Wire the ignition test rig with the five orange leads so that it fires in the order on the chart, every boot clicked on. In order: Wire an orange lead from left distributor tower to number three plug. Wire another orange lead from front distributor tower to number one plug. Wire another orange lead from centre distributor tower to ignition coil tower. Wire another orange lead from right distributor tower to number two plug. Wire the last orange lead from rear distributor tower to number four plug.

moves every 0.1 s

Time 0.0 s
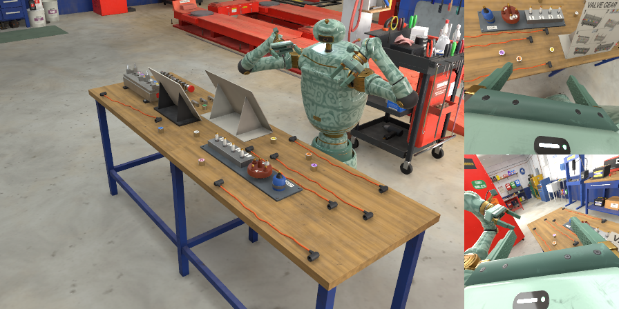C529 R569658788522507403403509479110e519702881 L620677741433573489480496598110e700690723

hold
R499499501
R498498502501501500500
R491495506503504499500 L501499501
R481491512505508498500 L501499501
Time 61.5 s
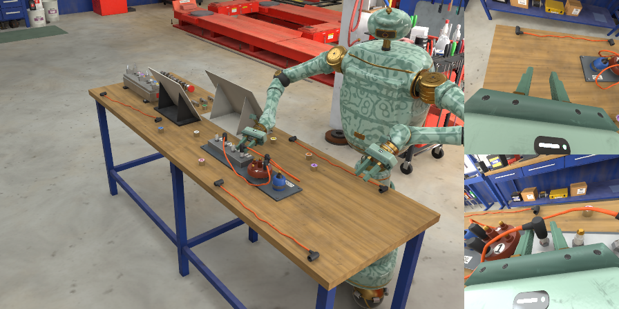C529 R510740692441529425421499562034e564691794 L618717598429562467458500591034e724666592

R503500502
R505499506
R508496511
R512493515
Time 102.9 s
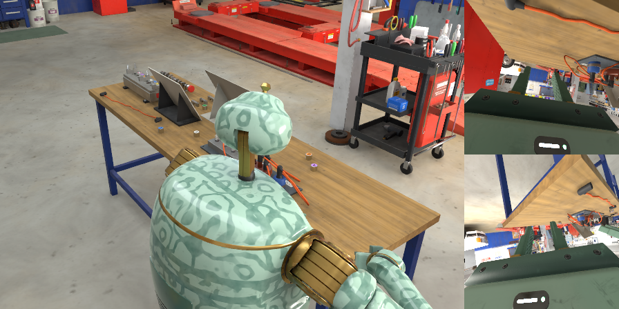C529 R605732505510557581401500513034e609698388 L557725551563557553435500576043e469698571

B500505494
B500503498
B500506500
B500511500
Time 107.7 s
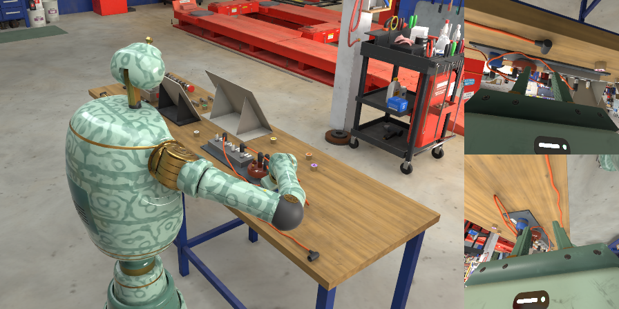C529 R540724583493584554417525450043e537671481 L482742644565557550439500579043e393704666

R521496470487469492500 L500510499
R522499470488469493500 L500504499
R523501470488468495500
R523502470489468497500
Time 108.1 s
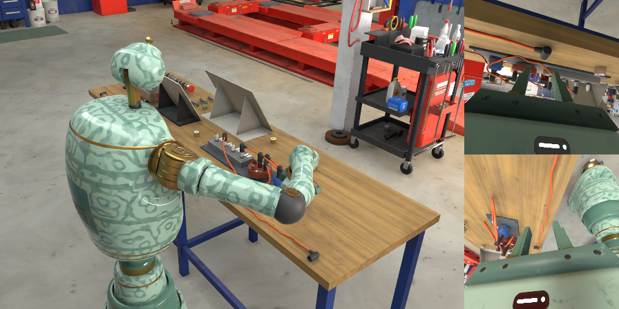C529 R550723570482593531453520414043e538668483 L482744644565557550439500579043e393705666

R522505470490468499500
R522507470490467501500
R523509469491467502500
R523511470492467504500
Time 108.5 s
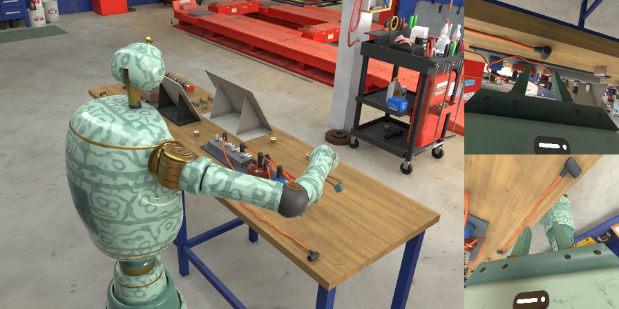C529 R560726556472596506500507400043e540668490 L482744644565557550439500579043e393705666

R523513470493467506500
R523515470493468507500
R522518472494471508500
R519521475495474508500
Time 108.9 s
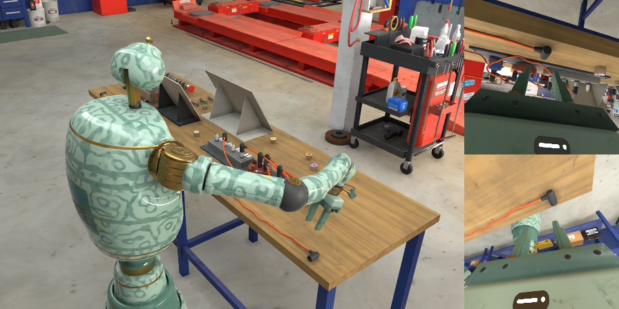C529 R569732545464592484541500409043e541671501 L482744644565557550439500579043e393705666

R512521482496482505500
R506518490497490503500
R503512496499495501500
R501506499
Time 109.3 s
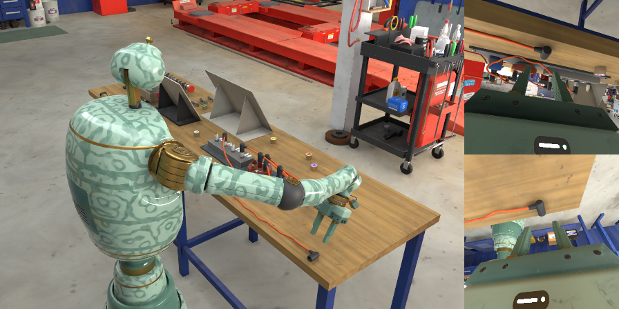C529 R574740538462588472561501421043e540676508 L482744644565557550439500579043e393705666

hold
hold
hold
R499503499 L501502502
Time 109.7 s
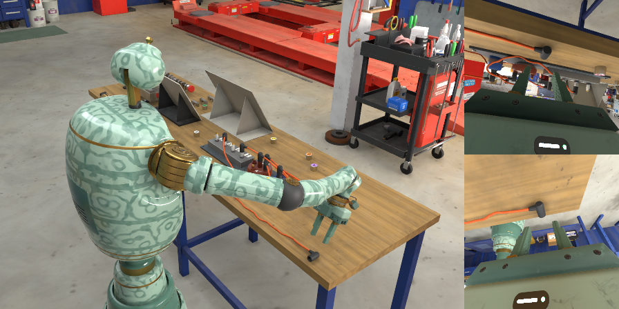C529 R574741538463588472561500421043e540676508 L482744644565557550439500579043e393705666

R497509497 L504505504
R494518494 L508511508
R492526492500501499500 L512517512500501500500
R492526493 L513518512
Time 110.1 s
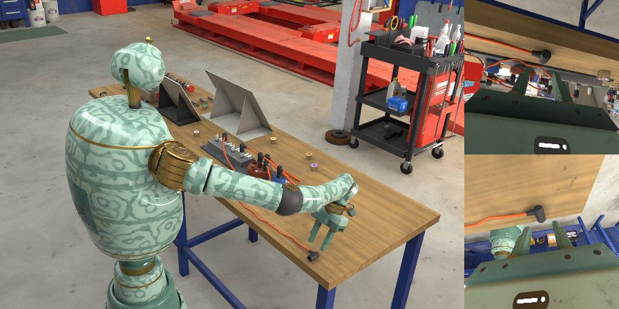C529 R572749536463588471561500421043e539680506 L485750648565557550439500579043e394705666

R493522494 L511515510
R494519495 L508514508e508498501
R494517496500500500500 L507512506
R496511498 L505507504
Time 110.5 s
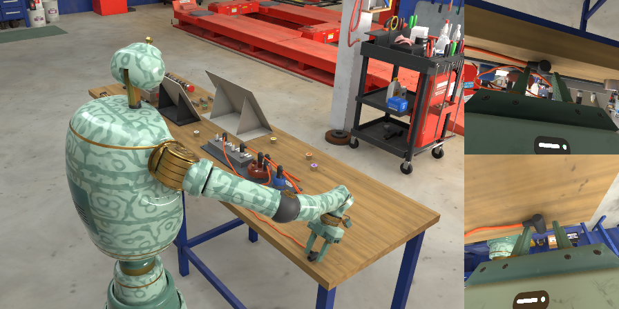C529 R569758534463588471561500421043e537685505 L490756652565557550439500580043e398704666

R498506499 L503504502
hold
hold
hold
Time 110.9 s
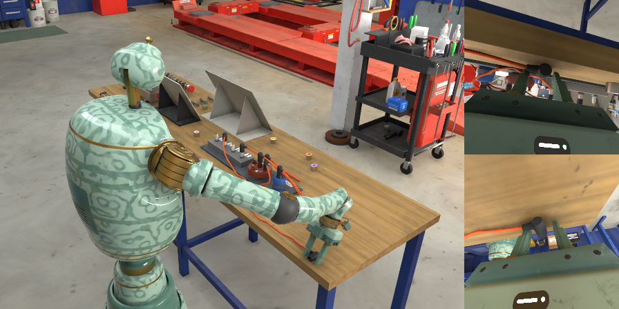C529 R569759534463588471561500421043e537686505 L491757652565557550440500580043e398705666

R500499500500500500460 L502501502500500500460
R501498501500500500460 L503502503500500500460
R502497501500500500472 L502501502500500500475
hold
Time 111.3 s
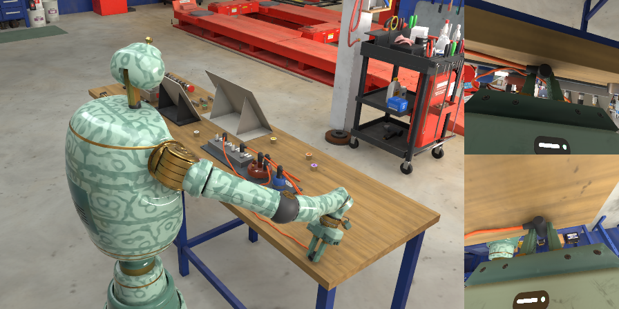C529 R569759534463588471561499421021e537685506 L491758653565557549440500580021e399705666

hold
R500500500
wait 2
R500498500 L501499501
R500495500 L501496501
R500487500 L500487501
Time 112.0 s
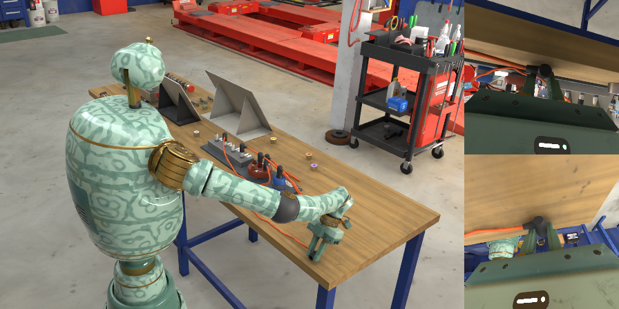C529 R569758534463588471561499421021e537685505 L492757653565557549440500580021e399704666

R499478500 L499478500499500500500
R497470502501500498500e505481486 L500470500497499499500e499490508
R496465507501501496500 L502464501495498498500e499487509
R492462514503501493500 L503462502489496497500e498486510
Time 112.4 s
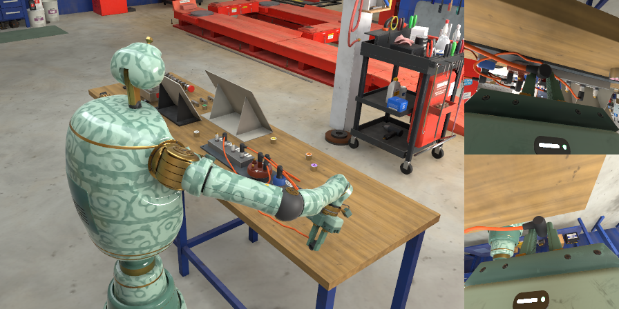C529 R569746535467590472560498420021e539677499 L492745653565559548439504579021e398700669

R489462522504501489500 L504461504483494495500e497485510
R486465528505502486500 L505463505479492494500e497484510
R484468533506503485500 L506466506477490494500e498483510
R482471536507503484500 L507469507477490495500
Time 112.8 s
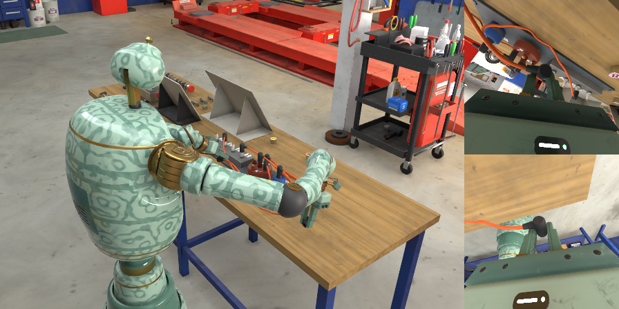C529 R564732545483596479558492419021e540670493 L494730655565566538432528568021e396693674

R481474538507502484500 L507473508477490496500
R480477540507502484500 L507477509476489496500
R479480542508502485500 L508479509477489497500
R478484543508502485500 L508483509477489498500
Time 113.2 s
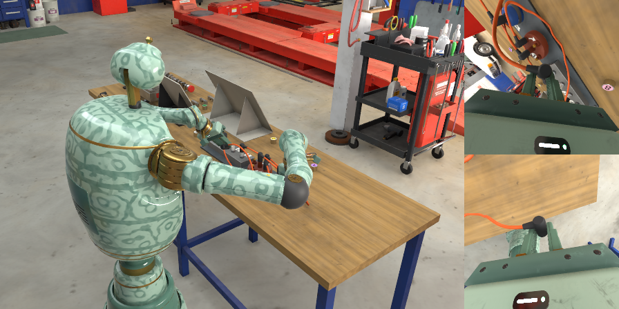C529 R554720565510599491552487415021e542666498 L497718660564574522424554538021e397687677

R477488544508502484500 L508487509477489498500
R477491545509502484500 L508492509477488499500
R477493546509501485500 L508495509477488501500
R476495546509501485500 L508497509478488502500
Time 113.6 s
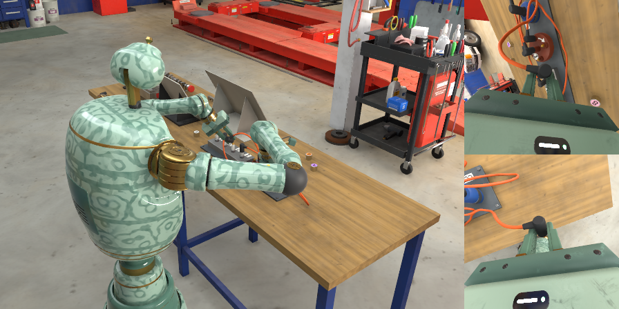C529 R544716585533594503546486412021e542665513 L501715664561579506421561502021e398685678

R476497545509502484500 L508498510478487502500
R477498545510502484500 L507499510478486503500
R477498545510501484500 L507500509478486505500
R477497544511501483500 L507500508477485506500
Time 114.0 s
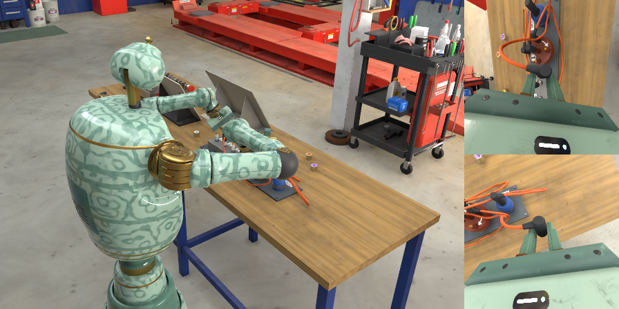C529 R534715606555582514540488409021e538665535 L505714668556582491421550466021e403683678

R477497544512501483500e479508545 L507500509476484508500
R479500542513501483500 L506502508476484509500
R481505538513500482500 L505505507476484510500
R484513530511500484500 L505510505479485510500
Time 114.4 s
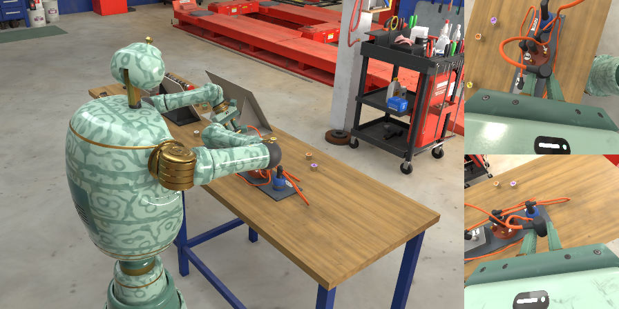C529 R524715624575561526536495407021e527669554 L508716672549583473428520433021e410681677

R488520522509500487500 L503514503484488509500
R493523513506500491500 L502516502490492505500
R497523505503499496500 L501515501495496502500
R500516500 L500510500
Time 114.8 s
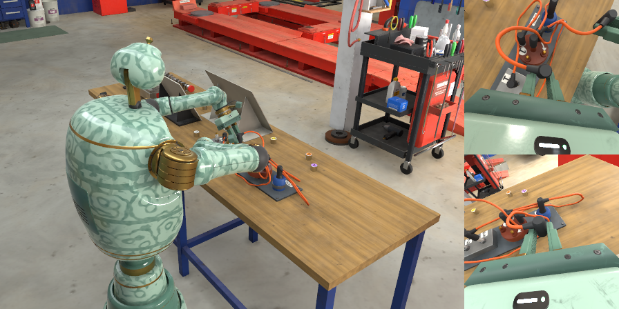C529 R520724631583547531536499407021e519677561 L509723673545582464437501422021e414683675

R501507499500500500500 L499504499500500501500
L499501499
R500501499
hold
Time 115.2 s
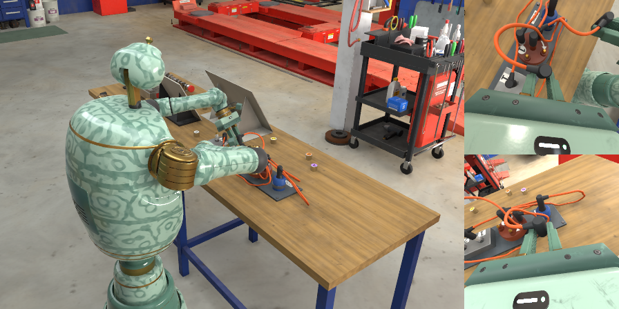C529 R521726631583547531536500407021e519678561 L509724673544582464437500422021e414683675

hold
B500501500
B503508500
R499499500 B507521499
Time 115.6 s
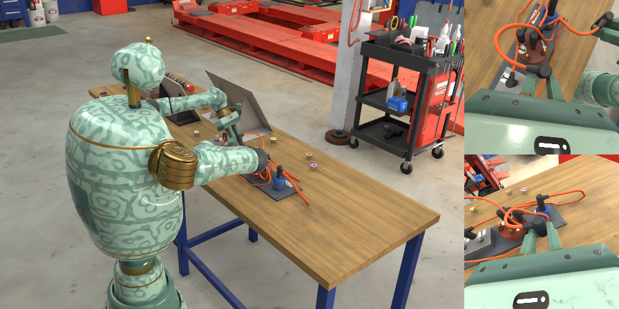C529 R520726632583547531536500407021e518678562 L508723674544582464437500422021e413683677

B511535499
B514545499
B516551499
B516552499
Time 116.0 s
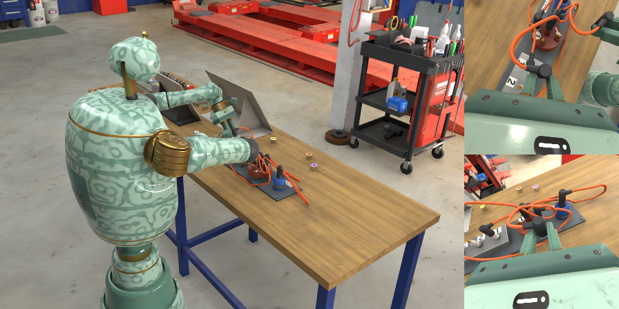C529 R514726651583547531535499406021e512678580 L502724692544582464436500423021e407683695

B515547498
B512538498
B508525500
B504511500
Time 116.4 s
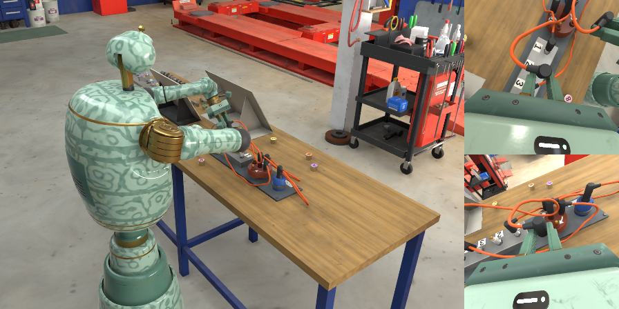C529 R508726667583547530535499406021e506678596 L497724709544582463436500423021e402683712

hold
hold
hold
hold
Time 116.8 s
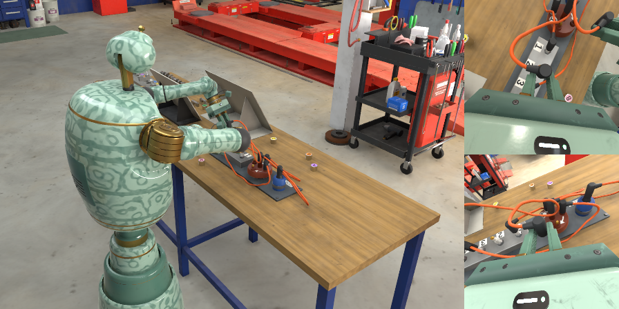C529 R509726667583547531535500406021e506678597 L497724709544582464436500423021e402683712

hold
hold
hold
R499500500 L499500500
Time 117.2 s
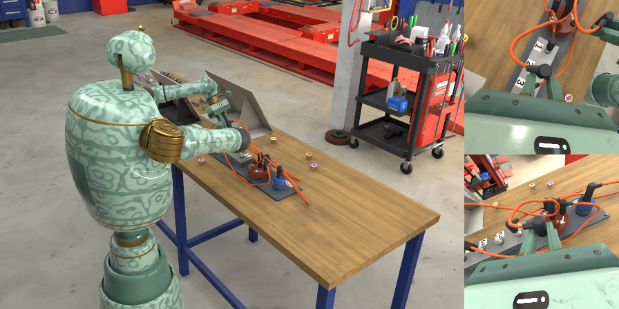C529 R508726667583547531535499406021e506678597 L497724709544582464436500423021e402683712

R499502501500501500500 L499502500
R498507503500504500500 L499507501
R497511506500506500500 L498511501500499500500
R497513507501506500500 L498513501
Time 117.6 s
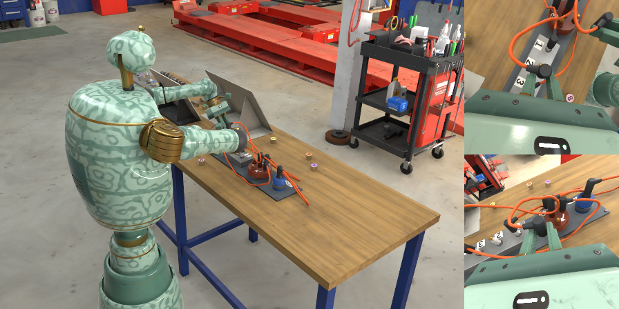C529 R508728668584547527531499405021e502681599 L497726709544582464436500423021e402685712

R497512505501506500500 L498513501500499499500
R497509503 L499509500
R498504501500501501500 L499503501
hold
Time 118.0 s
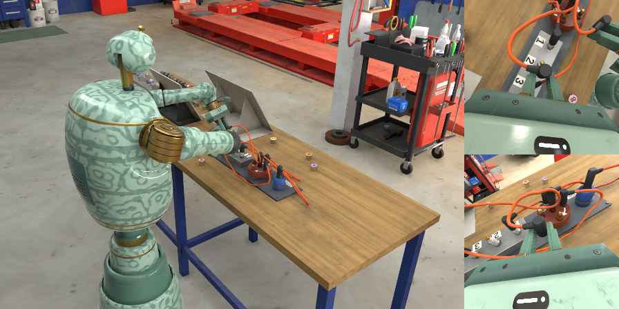C529 R507733671586547521524500403021e498684602 L496731710545582464437500422021e401687711

R500500500500500500500 L500500500
R500499500
hold
hold
hold
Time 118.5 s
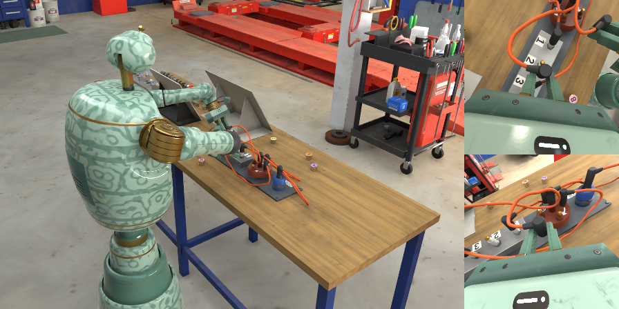C529 R507733670586547521524500403021e498684602 L496731710545582464437500422021e401687711

R500497500 L499497499
R501493500 L499494499
R502489500 L500491500
R503484501 L500487500
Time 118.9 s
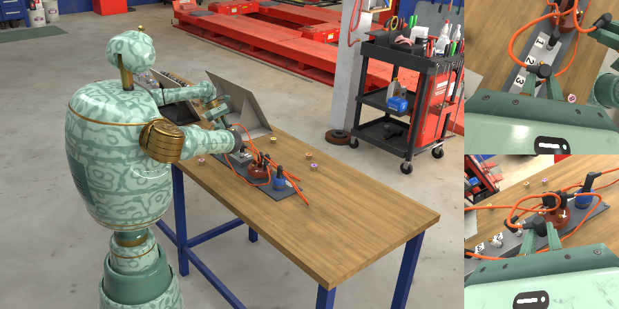C529 R508730671586547521524500403021e499682602 L496728710545582464437500422021e401686712

R504481501 L500484499
R506481501 L500484499
R509482502 L500485500
R513485503 L500486500
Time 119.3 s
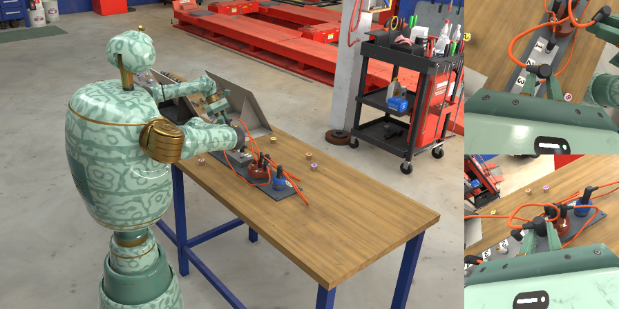C529 R511722672586547521524500403021e502679601 L496722710545582464437500422021e401683713

R514487504 L500487500
R513489504 L500489500
R510492503 L500491499
R506495501 L500495499
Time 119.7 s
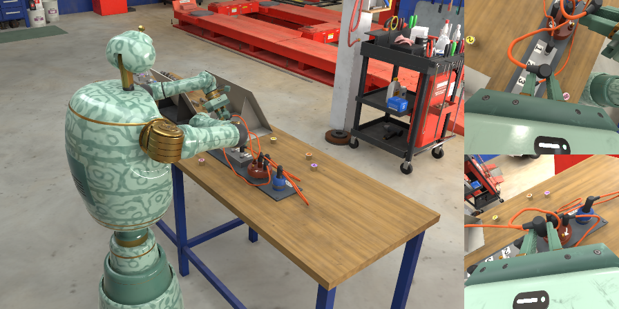C529 R516718673586547521524500403021e504675600 L496718710545582464437500422021e401681714

R503497500
L499499500
hold
hold
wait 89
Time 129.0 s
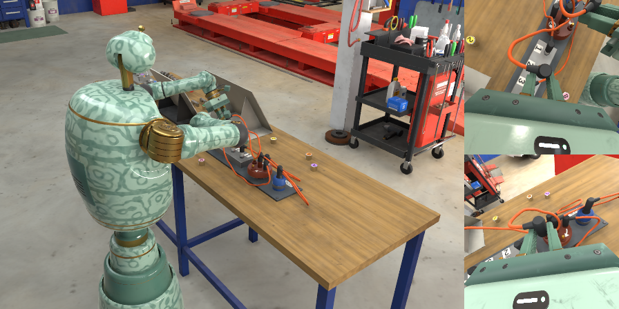C529 R517717673586547521524500403021e504675600 L496717710545582464437500422021e401681714

R500498500 L500498500
R500496500 L500496500
R499491499 L500492499
R500486499e503491501 L500487499
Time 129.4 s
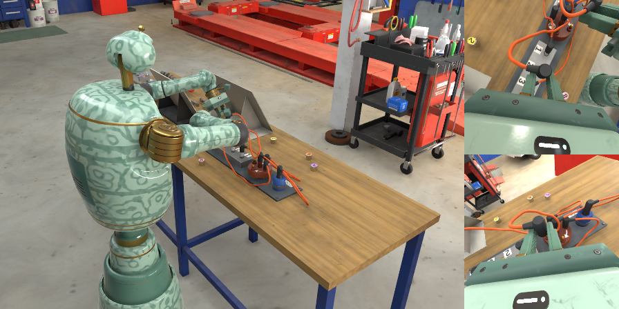C529 R517715673586547521524500403021e505674600 L496715710545582464437500422021e401680714

R501481500e503487501 L500482500
R502477502 L501479501
R507477506 L504479503
R514480509 L507482504
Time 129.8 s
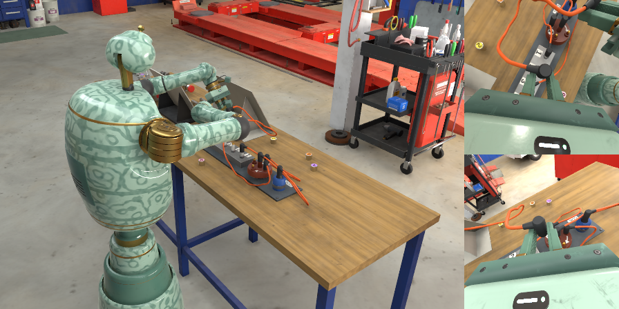C529 R518706674586547521524500403021e506668600 L497708711545582464437500422021e402676715

R519485513 L510486506
R522488515 L511490508
R521493515 L511494508
R520497514 L510497507
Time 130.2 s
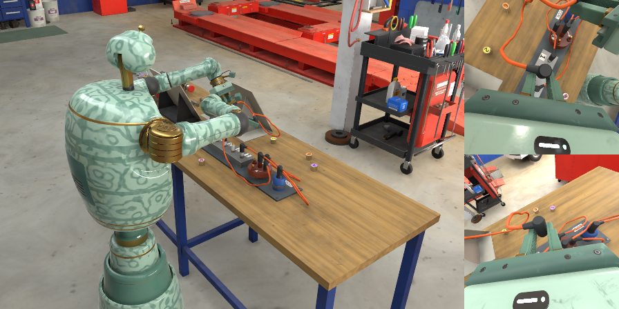C529 R528702681586547520523500403021e505664602 L502703714545582464437500422021e409672713

R520499513 L510500507
R519500513 L510500507
R516501511 L508500506
R512500509 L506500504
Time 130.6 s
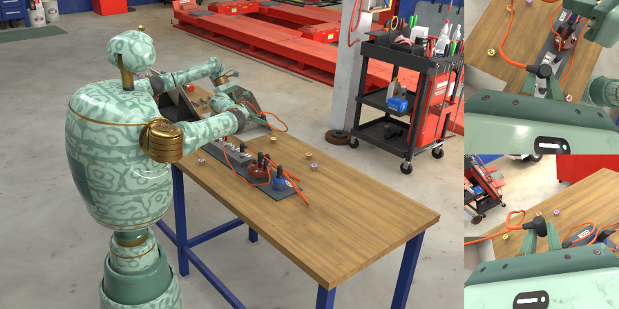C529 R537702687586547520523500403021e502664605 L506704717545582464437500422021e414671711

R507500505 L504500502
R503500502
L500499500
hold
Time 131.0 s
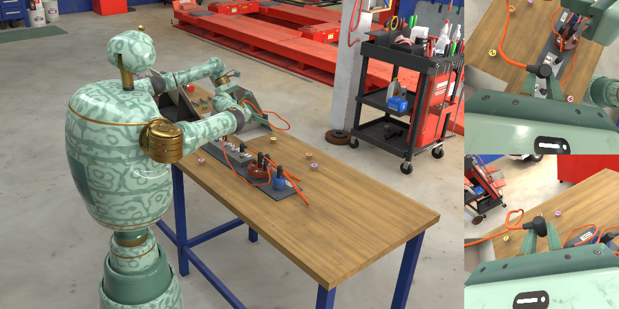C529 R539702688586547521524500403021e501664605 L507704718545582464437500422021e416670710

hold
hold
R499500499
R497500498 L499500499
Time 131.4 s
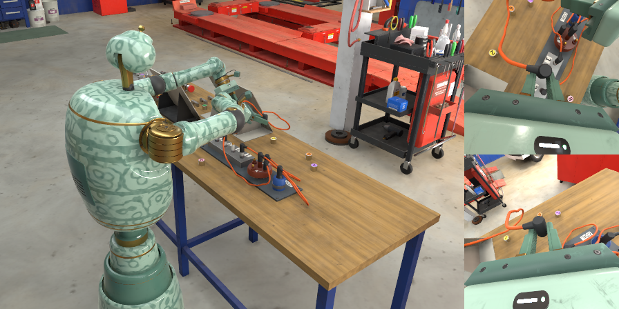C529 R538702688586547521524500403021e501664605 L507704718545582464437500422021e416670710

R492502495 L497502498
R486506492 L494505496
R481510489 L492509495
R476513487e503507497 L491512494
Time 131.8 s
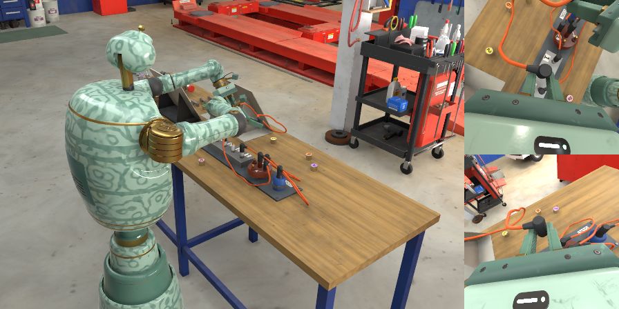C529 R531705684586547521524500403021e503666604 L505707716545582465437500422021e413672711

R473518486 L490515493
R473522485 L490519493
R473525485500501500500 L490522493
R474527485 L491523493
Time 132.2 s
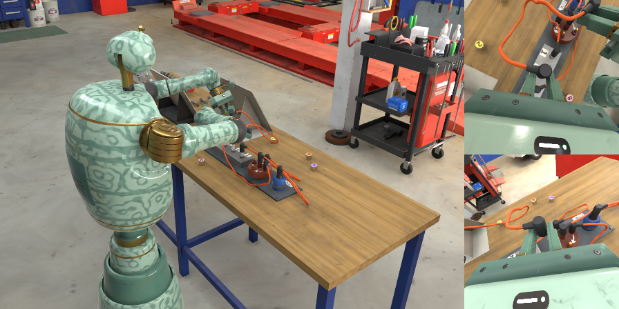C529 R520716678586547521524500403021e503672602 L500716713545582464437500422021e407678713

R476528486 L491523494
R478528488 L492523495
R481525490 L493522495
R484522492 L494520496
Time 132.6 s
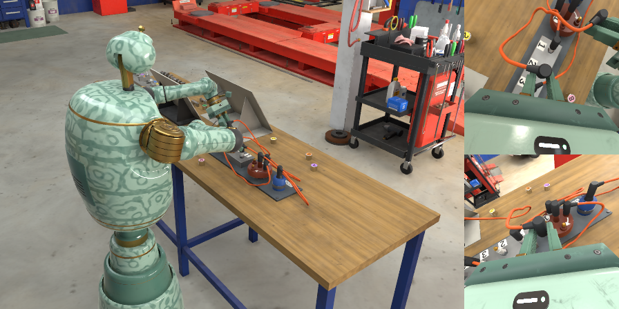C529 R511728673586547521523500403021e500681602 L497726711545582464437500422021e402684712

R487518493 L495516497
R490514494e495506501 L496512497
R494509496 L498507498
R497504499 L499503499
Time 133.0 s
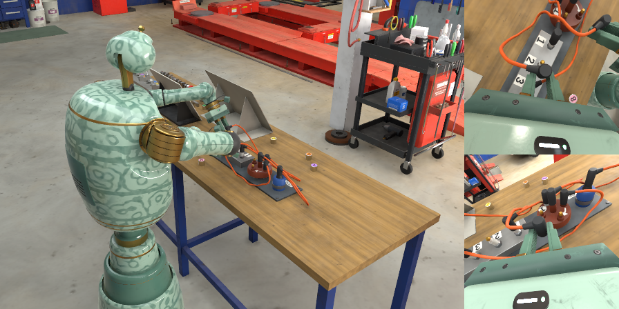C529 R507733671586547521523500403021e497685602 L496731710545582464437500422021e401686711

hold
hold
R500499499
hold
hold
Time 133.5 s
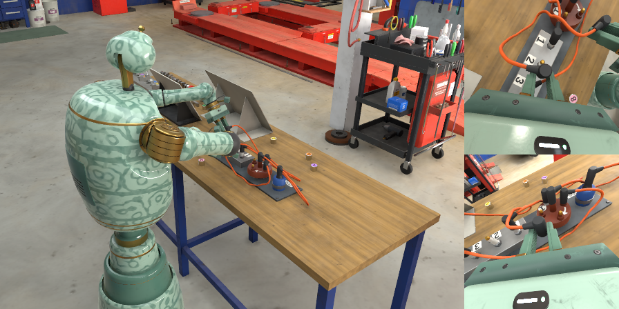C529 R507733671586547521523500403021e497685602 L496731710545582464437500422021e401687711

R502499500
R506500501
R512501503500500499500
R516501504501500498500
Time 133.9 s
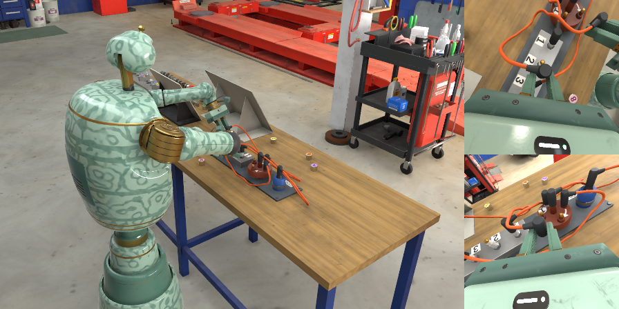C529 R510734672586546520523500403021e498684602 L496731710545582464437500422021e401687711

R519501504501500498500
R519502503501500498500
R519502504501499498500
R520502504501499498500
